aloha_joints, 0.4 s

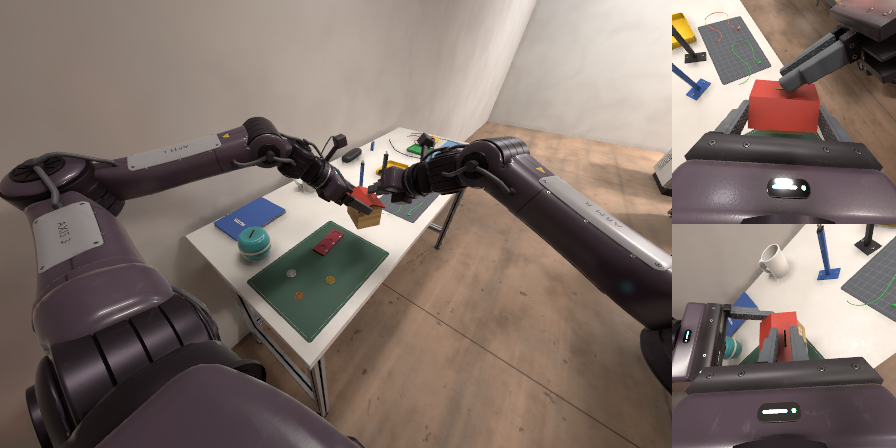R joints 92 -4 -77 58 -48 5 -70, 591 276 205, 23 78 -58, 75 -53 -41, 16. L joints -20 99 27 113 -43 14 -89, 559 305 183, 62 -44 -65, -58 -81 0, 93. Torso joints 654. Camera 124 55 522, 61 46 -65, 60 -80 0
[-0.350, 1.721, 0.479, 1.964, -0.747, 0.242, -1.551, 0.85, 1.608, -0.077, -1.348, 1.015, -0.844, 0.095, -1.220, 0.15, 0.654]

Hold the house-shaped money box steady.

[-0.327, 1.691, 0.465, 1.924, -0.778, 0.226, -1.567, 0.76, 1.667, -0.042, -1.314, 1.023, -0.902, 0.133, -1.203, 0.15, 0.654]
